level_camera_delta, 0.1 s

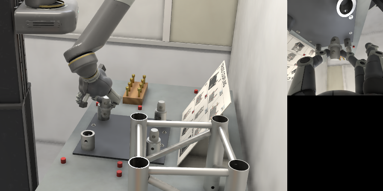R -114 603 1288, 22 79 58, -90 -7 44, 27, tips 0 -26 175, 30 100 175, 0 24 177, -30 100 175. Base. Camera 775, 2 41 91, 100 -4 0

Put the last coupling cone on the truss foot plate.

R462500464498503496485t500522491i500500500m500466484r500500500 B500500500
